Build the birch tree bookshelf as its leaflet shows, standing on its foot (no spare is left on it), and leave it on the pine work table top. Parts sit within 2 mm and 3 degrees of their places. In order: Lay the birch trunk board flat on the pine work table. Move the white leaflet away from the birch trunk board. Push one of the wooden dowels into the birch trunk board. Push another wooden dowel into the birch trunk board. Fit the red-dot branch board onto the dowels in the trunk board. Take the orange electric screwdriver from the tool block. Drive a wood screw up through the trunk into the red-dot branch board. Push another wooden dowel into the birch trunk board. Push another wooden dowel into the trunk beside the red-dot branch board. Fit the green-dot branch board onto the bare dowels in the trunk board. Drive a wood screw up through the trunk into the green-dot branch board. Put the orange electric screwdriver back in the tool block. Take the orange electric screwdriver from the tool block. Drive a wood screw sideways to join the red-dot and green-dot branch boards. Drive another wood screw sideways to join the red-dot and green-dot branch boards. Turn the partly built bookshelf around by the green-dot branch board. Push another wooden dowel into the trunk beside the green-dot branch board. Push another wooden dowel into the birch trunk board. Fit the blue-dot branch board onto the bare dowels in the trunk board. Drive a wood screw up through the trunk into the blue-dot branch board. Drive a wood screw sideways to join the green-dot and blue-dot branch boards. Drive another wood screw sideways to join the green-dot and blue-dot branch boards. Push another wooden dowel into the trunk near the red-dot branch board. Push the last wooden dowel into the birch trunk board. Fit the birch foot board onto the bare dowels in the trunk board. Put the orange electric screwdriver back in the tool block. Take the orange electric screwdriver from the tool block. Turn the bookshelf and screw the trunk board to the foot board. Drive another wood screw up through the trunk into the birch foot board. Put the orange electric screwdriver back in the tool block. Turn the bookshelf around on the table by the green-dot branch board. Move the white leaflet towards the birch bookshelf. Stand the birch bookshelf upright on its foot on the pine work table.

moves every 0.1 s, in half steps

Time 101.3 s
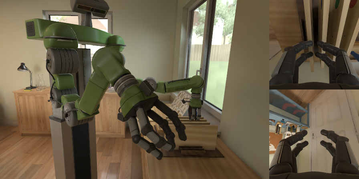C512 R519547324557564449567500574036t518474647i518526647m482526647r482474646e444559399 L603605499499600500505500600009t519515644i518490643m482490643r482510643e526547507

L542510600500494498500
L540510600
L538510596502496498500
L532510586502496498500
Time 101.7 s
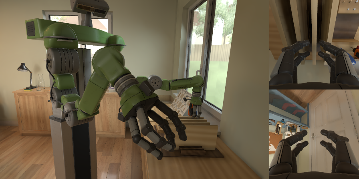C512 R519547324557564449567500574036t518474647i518526647m482526647r482474646e444559399 L612607520499600500502500600026t519521647i518479646m482480646r482521647e535544516

L524508564502496498500
L514502542
L506500518
hold
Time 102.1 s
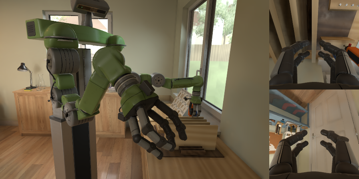C512 R519547324557564448567500574036t518474647i518526647m482526647r482474646e444559399 L616609531499600500500500600026t519521647i518479646m482480646r482521647e540541521

L496498498500500498500
hold
hold
hold
hold
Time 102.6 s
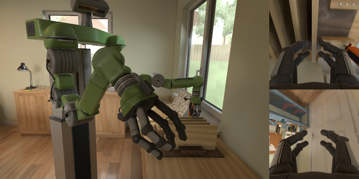C512 R519547324557564448567500574036t518474647i518526647m482526647r482474646e444559399 L616609530500600500500500600026t519521647i518479646m482479646r482521647e539542521

hold
L496496496
hold
hold
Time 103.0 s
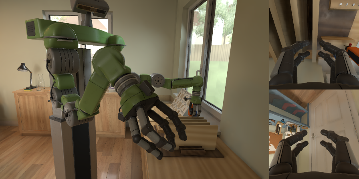C512 R519547324557564448567500574036t518474647i518526647m482526647r482474646e444559399 L616609530500600500500500600026t519521647i518479646m482479646r482521647e539542521

hold
L498504500
L498510498
L498514498
L498516498
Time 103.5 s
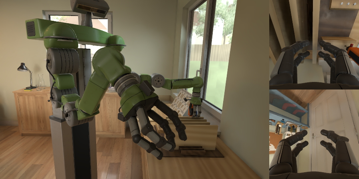C512 R519547324557564448567500574036t518474647i518526647m482526647r482474646e444559399 L616610530500600500500500600026t519521647i518479646m482479646r482521647e539542521

L498518498
L498518500
L498516500
L496512500
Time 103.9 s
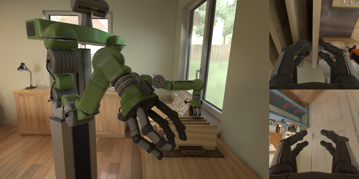C512 R519547324557564449567500574036t518474647i518526647m482526647r482474646e444559399 L616615530500600500500500600026t519521647i518479646m482479646r482521647e540544521

L496508500
hold
L498498500
hold
Lt500494500i500505500m500505500r500495500
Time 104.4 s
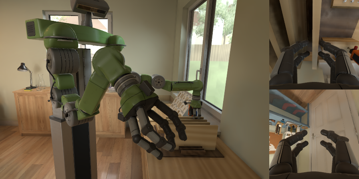C512 R519547324557564448567500574036t518474647i518526647m482526647r482474646e444559399 L616616530500600500500500600026t519521647i518479646m482480646r482521647e540544521

hold
Lt500494500r500495500
L496500498t500494500i500505500m500505500r500495500
Lt500494500i500505500m500505500r500495500
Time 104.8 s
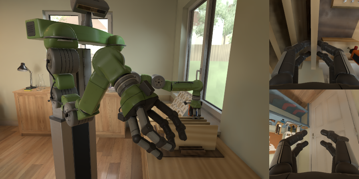C512 R519547324557564448567500574036t518474647i518526647m482526647r482474646e444559399 L616617530500600500500500600013t519514647i518485647m482485647r482515647e540544521

Lt500499500r500495500
L498498500t500498499i500501500m500501500r500499500
Lt500483492i500521490m500521490r500479490
Lt500469482i500539475m500539475r500461474
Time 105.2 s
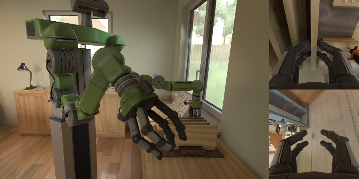C512 R519547324557564449567500574036t518474647i518526647m482526647r482474646e444559399 L616617530500600500500500600010t519512647i518486646m482486647r482512646e540544521

Lt500461473i500549460m500549460r500451460
Lt500463474
Lr500454463
hold
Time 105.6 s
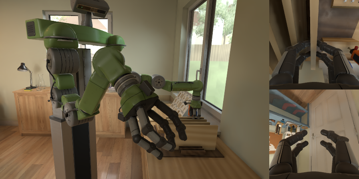C512 R519547324557564448567500574036t518474647i518526647m482526647r482474646e444559399 L616617530500600500500500600008t519510646i518487646m482487646r482511646e540544521

hold
hold
hold
hold
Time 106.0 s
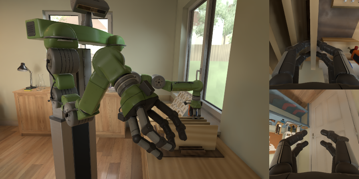C512 R519547324557564448567500574036t518474647i518526647m482526647r482474646e444559399 L616617530500600500500500600008t519510646i518487646m482487646r482511646e540544521

hold
hold
hold
L496494500
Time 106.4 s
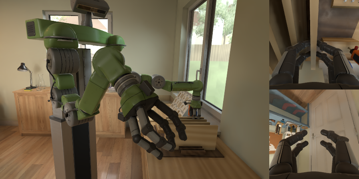C512 R519547324557564448567500574036t518474647i518526647m482526647r482474646e444559399 L616617530500600500500500600008t519510646i518487646m482487646r482511646e540544521

hold
hold
hold
hold
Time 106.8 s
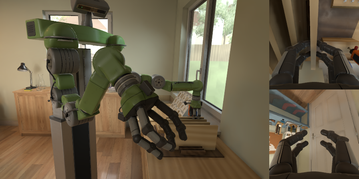C512 R519547324557564448567500574036t518474647i518526647m482526647r482474646e444559399 L616617530500600500500500600008t519510646i518487646m482487646r482511646e540544521

L496484498
L496476498
L498464498
Re502498498 L496454500e502488500
